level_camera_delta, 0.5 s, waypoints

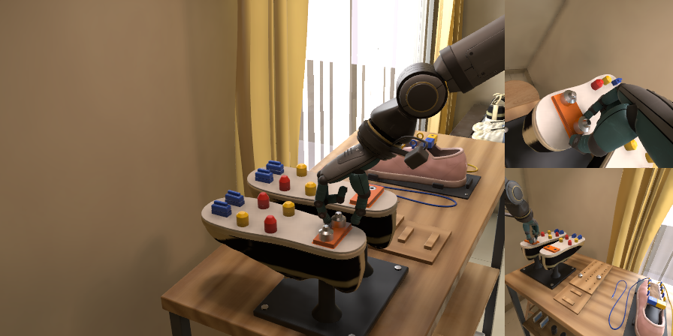R 105 434 751, 1 100 0, -99 1 15, 16, tips 13 19 104, 13 59 105, 5 37 59. Base. Camera 612, -2 42 91, 100 6 0

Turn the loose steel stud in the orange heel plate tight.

R498498500499380501500t500500500i500500500m500500500
